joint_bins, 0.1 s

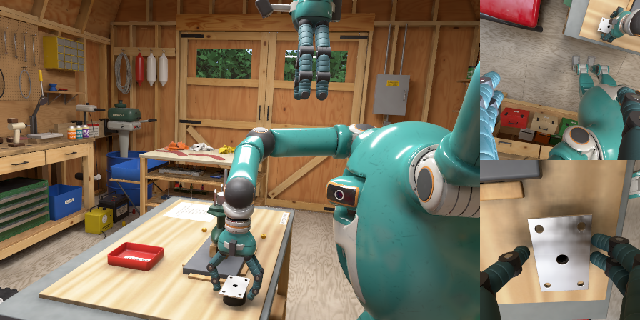R joints 100 17 -89 84 -89 73 98, 404 96 41, 1 2 -100, -98 20 0, 68, tips 0 -43 145, 12 43 146, -12 42 146. L joints 10 144 30 88 -34 109 -64, 305 316 504, 0 0 -100, 0 -100 0, 126, tips 0 75 145, 12 -74 147, -12 -74 147. Torso joints 475. Base. Camera 384 862 485, 3 -98 -17, -100 -4 5

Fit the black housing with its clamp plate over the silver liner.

128 128 128 128 128 128 127 120 128 130 128 128 126 128 128 126 128 128 128 128 128 128 128 128 255 128 128 128 128 128 128 128 128 128 128 128 128 128
